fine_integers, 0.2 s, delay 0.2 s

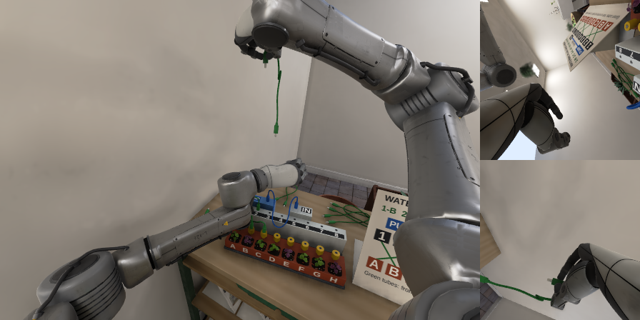R 589 -365 622, 41 -76 -50, 88 47 0, 0, tips 18 39 122, 19 61 123, 7 48 68, -11 46 60. L 533 -458 304, 57 -81 -16, 76 59 -28, 17, tips 15 -27 134, 16 -73 135, 7 -47 80, -11 -43 72. Base. Head -28 28. Camera 136 -47 628, 77 -42 -48, -47 -88 0
58889,-36514,62179,11113,18572,-6382,0,1785,3925,12169,1892,6144,12334,715,4828,6764,-1077,4645,5970,53335,-45810,30414,6002,17188,-9044,1665,1474,-2706,13372,1640,-7258,13521,681,-4723,7964,-1073,-4348,7161,0,0,0,-4949,4905

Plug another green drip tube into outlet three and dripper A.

58901,-36450,62199,11108,18576,-6382,0,1285,5326,11569,2109,4994,11769,712,4827,6775,-1078,4637,5968,53303,-44248,37934,8866,18454,-8122,1643,1517,-2745,13430,1662,-7372,13526,682,-4721,8054,-1072,-4350,7078,-5,0,-3,-4949,4913
